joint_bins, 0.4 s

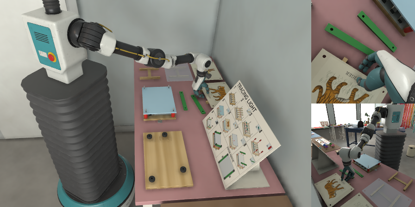R joints 50 29 27 19 -81 -154, 491 -575 24, 36 -47 -80, -49 64 -60, 21, tips 15 29 124, 24 65 125, 7 65 125, -10 40 66, -21 39 60. Torso joints 446. Base. Camera -709 -896 906, 68 38 -62, 49 -87 1

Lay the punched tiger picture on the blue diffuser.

111 136 153 139 119 134 61 128 128 128 128 128 128 128 129 128 128 128 128 128 128 128 128 129 129 132
